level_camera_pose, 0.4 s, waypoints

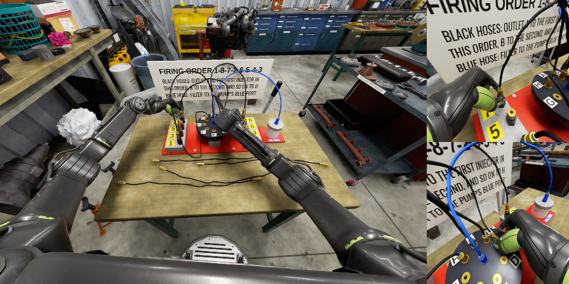R 55 456 540, -36 76 54, 84 1 54, 0, tips 16 36 123, 16 58 125, 7 44 69, -10 41 61, -21 40 55. L -170 466 590, 58 81 8, -13 19 -97, 2, tips 17 -35 124, 16 -60 125, 7 -45 62, -10 -43 56, -22 -42 51. Base. Head 3 49. Camera 571, 0 76 65, 100 0 0
R514614385464576554584501554000t500500500i500500500m500500500r500500500l500500500 L457617397558581508487519403002t500500500i500500500m500500500r500500500l500500500 B500500500 E500500

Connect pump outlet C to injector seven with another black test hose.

R514614384464576554584501554000t499502500i500498500 L457618397557582508486519403000t496495499i501510497 E499500
